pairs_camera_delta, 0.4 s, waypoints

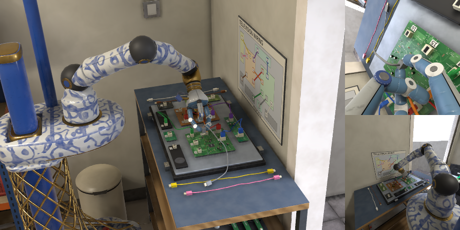R 117 45 1857, 19 93 -31, -8 34 94, 21, tips 0 28 102, 12 3 149, -14 4 150. Base. Camera 1053, -6 -87 -49

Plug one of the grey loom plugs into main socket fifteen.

grip=-15 thumb thumb_x=+0 thumb_y=+0 thumb_z=+1 index index_x=-12 index_y=-2 index_z=-5 middle middle_x=+13 middle_y=-3 middle_z=-5 | base forward=+0 left=+0 turn_left=+0.0
